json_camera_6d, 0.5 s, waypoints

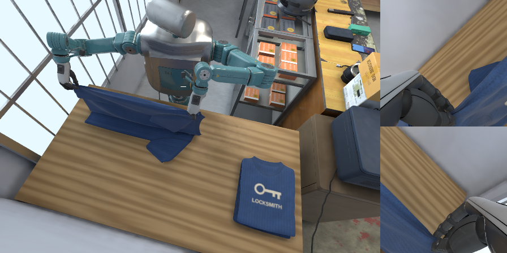R -576 -204 996, 0 34 94, -24 91 -33, 0, tips 14 36 126, 22 52 126, 3 50 126. L 13 -61 944, 0 34 94, 24 -91 33, 0, tips 14 -36 126, 21 -51 126, 4 -50 126. Base. Camera 1045, 4 -49 -87
{"right": {"position": [-0.576, -0.204, 0.996], "rotation": [0.970, 0.229, -0.083, -0.244, 0.913, -0.328], "gripper": 0.000, "thumb": [0.014, 0.036, 0.126], "index": [0.022, 0.052, 0.126], "middle": [0.003, 0.050, 0.126]}, "left": {"position": [0.013, -0.061, 0.944], "rotation": [-0.971, -0.224, 0.080, 0.238, -0.914, 0.329], "gripper": 0.000, "thumb": [0.014, -0.036, 0.126], "index": [0.021, -0.051, 0.126], "middle": [0.004, -0.050, 0.126]}, "base": [0.000, 0.000, 0.000]}

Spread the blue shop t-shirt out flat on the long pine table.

{"right": {"position": [-0.577, -0.204, 0.997], "rotation": [0.970, 0.229, -0.082, -0.244, 0.913, -0.326], "gripper": 0.000, "thumb": [0.021, 0.080, 0.102], "index": [0.018, 0.025, 0.111], "middle": [0.006, 0.035, 0.117]}, "left": {"position": [0.013, -0.062, 0.945], "rotation": [-0.971, -0.225, 0.081, 0.239, -0.915, 0.326], "gripper": 0.000, "thumb": [0.020, -0.081, 0.101], "index": [0.018, -0.022, 0.110], "middle": [0.006, -0.035, 0.118]}, "base": [0.000, 0.000, 0.000]}
